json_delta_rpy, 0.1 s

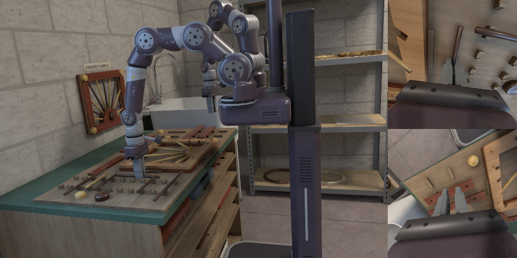R 285 -330 156, -1 1 -100, 29 96 1, 17. L 439 227 24, 0 0 -100, 4 100 0, 8. Base. Camera -120 1217 435, 31 -92 -22, -95 -29 -10

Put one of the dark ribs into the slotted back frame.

{"left": {"position": {"x": 0.0, "y": 0.1, "z": 7.5}, "grip": 0.00}}
